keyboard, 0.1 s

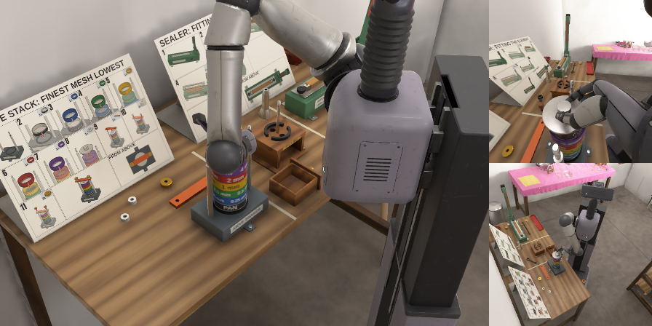R -31 833 1028, -42 67 61, 83 1 56, 11, tips 15 23 104, 14 56 105, 5 38 53, -9 37 47. Base. Camera 1054, 0 65 76, 100 -1 0

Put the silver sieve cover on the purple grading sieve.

> x11
